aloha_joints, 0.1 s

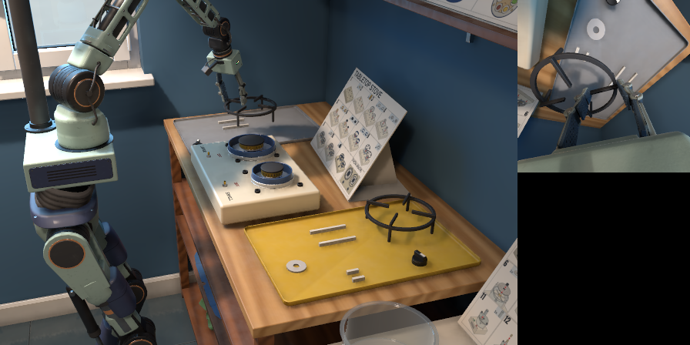R joints -27 38 11 93 -5 29 -7, 536 378 984, 24 25 -94, -71 70 0, 60. Torso joints 415. Base. Camera 49 -1535 1667, 26 86 -44, 96 -29 -1
[-0.475, 0.671, 0.188, 1.628, -0.093, 0.499, -0.119, 0.44, 0.415, 0.000, 0.000, 0.000]

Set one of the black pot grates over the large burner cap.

[-0.387, 0.564, 0.217, 1.758, -0.075, 0.489, -0.181, 0.37, 0.415, 0.000, 0.000, 0.000]
